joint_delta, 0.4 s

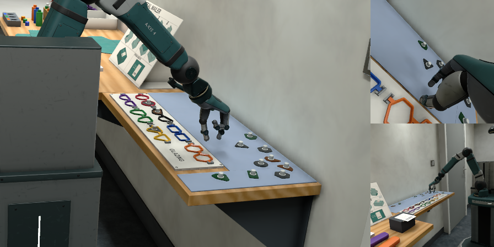R joints 84 15 118 8 0, 130 -528 49, 0 -5 -100, 11 -99 5, 13, tips 16 27 125, 15 66 126, 6 43 74. Torso joints 485. Base. Camera -1362 196 653, 87 -37 -33, -35 -93 11

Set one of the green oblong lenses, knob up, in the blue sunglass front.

R615512482507499499t500500500i500501500m500500500 B500500500
